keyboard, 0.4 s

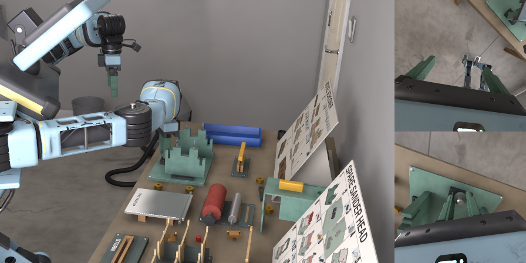R -74 710 1539, 0 100 0, -37 0 93, 27. L -259 541 1666, 0 100 0, 23 0 -97, 110. Base. Camera 752, 2 38 92, 100 -4 0

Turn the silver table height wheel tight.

R> a1 e51 x10
